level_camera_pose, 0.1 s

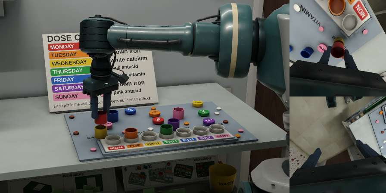R 583 402 1470, 0 100 0, -100 0 8, 110. L -137 551 1441, -3 100 3, -68 0 -73, 39. Base. Camera 641, 0 32 95, 100 -1 0
R646601618500600500400500508110 L466638610497600503432500427039 B500500500

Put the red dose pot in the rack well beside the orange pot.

R646600618500600500400500508110 L473639599497600503432500427035
